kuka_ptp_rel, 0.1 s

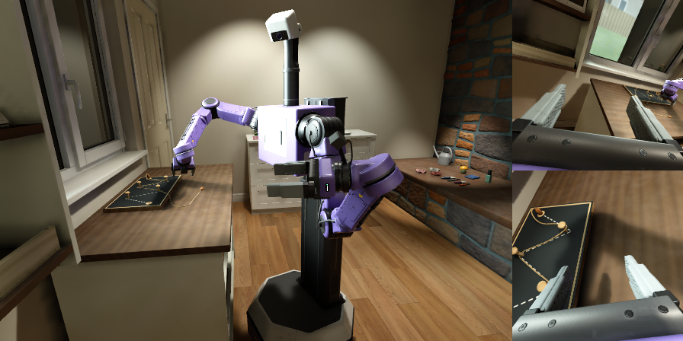R joints 116 51 42 113 25 126 111, 446 -400 103, -3 -75 -66, -99 10 -6, 81. L joints 4 17 -111 121 55 127 -78, 361 460 291, 81 -59 -7, -57 -81 15, 94. Torso joints 690. Base. Camera 626 975 473, -38 -89 -27, -92 40 -4

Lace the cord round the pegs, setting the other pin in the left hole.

R: PTP_REL {A1 -1.32, A2 -0.51, A3 1.14, A4 -0.02, A5 2.16, A6 3.15, A7 2.78}
L: PTP_REL {A1 0.00, A2 -0.02, A3 0.01, A4 0.05, A5 0.01, A6 0.01, A7 0.02}
